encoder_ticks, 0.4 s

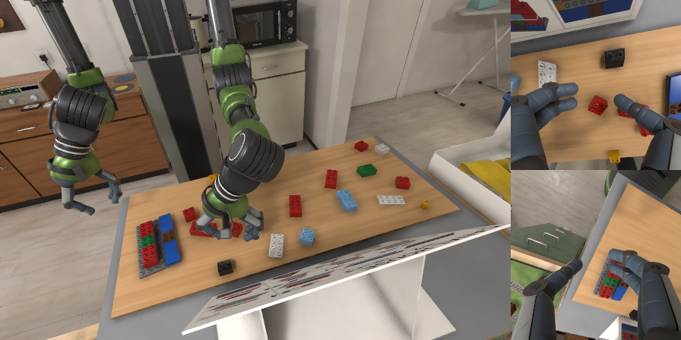R joints -23 1 112 -39 -99 -116, 473 -132 121, 0 0 -100, -61 79 0, 37, tips 0 -28 146, 12 26 146, -12 27 147. L joints 3 23 74 40 -102 87, 596 183 70, -1 1 -100, -11 -99 -1, 46, tips 0 32 132, 12 -31 132, -12 -32 133. Torso joints 728. Camera 941 231 547, -76 4 -64, 13 99 -9
1791,2065,3318,1606,927,727,37,0,-28,146,12,26,146,-12,27,147,2086,2308,2895,2500,884,3043,46,0,32,132,12,-31,132,-12,-32,133,728

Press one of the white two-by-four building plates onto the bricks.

1791,2065,3319,1606,927,727,37,0,-28,146,12,26,147,-12,27,147,2187,2365,2768,2468,815,2837,41,0,29,130,12,-29,131,-12,-29,131,728
